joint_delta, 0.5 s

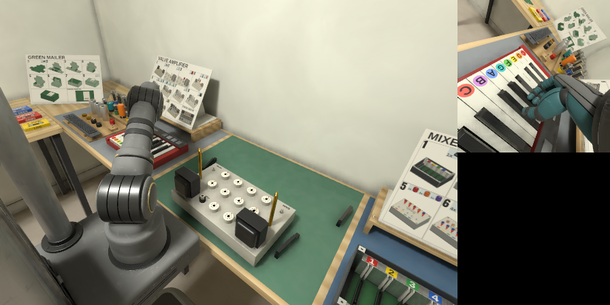R joints -41 57 16 59 12 42 -51, 393 489 64, 0 -10 -100, 0 100 -10, 17, tips 12 24 105, 18 53 105, 3 54 105. Torso joints 541. Base. Camera -90 -382 610, 66 51 -56, 64 -77 5

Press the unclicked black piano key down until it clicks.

R500482499502498515507504t500499500i500504501m501502501 B500500500
